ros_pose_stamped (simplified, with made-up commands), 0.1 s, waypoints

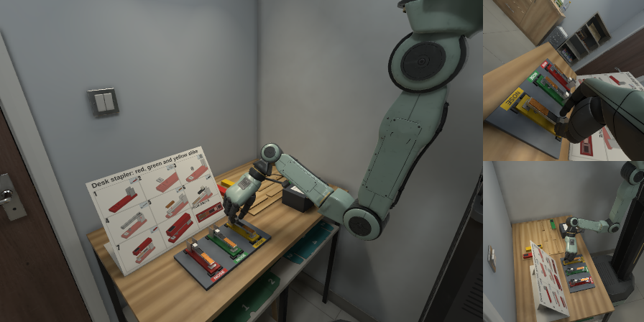R 498 149 842, 25 4 -97, 8 99 6, 6, tips 19 38 148, 21 75 150, 8 52 89, -13 49 80. Base. Camera -30 630 1383, 66 -63 -41, -70 -71 -2
pose: {position: {x: 0.4984, y: 0.1494, z: 0.8418}, orientation: {x: 0.045, y: 0.991, z: 0.026, w: 0.123}}
gripper: {position: 0.0064}
thumb: {thumb_x: 0.0193, thumb_y: 0.0380, thumb_z: 0.1484}
index: {index_x: 0.0208, index_y: 0.0747, index_z: 0.1505}
middle: {middle_x: 0.0083, middle_y: 0.0522, middle_z: 0.0892}
ring: {ring_x: -0.0133, ring_y: 0.0485, ring_z: 0.0797}
base: {forward: 0.0000, left: 0.0000, turn_left: 0.000}

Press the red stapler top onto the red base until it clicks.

pose: {position: {x: 0.4984, y: 0.1494, z: 0.8598}, orientation: {x: 0.045, y: 0.991, z: 0.026, w: 0.123}}
gripper: {position: 0.0065}
thumb: {thumb_x: 0.0192, thumb_y: 0.0379, thumb_z: 0.1484}
index: {index_x: 0.0207, index_y: 0.0746, index_z: 0.1505}
middle: {middle_x: 0.0082, middle_y: 0.0522, middle_z: 0.0898}
ring: {ring_x: -0.0133, ring_y: 0.0485, ring_z: 0.0798}
base: {forward: 0.0004, left: 0.0000, turn_left: 0.000}
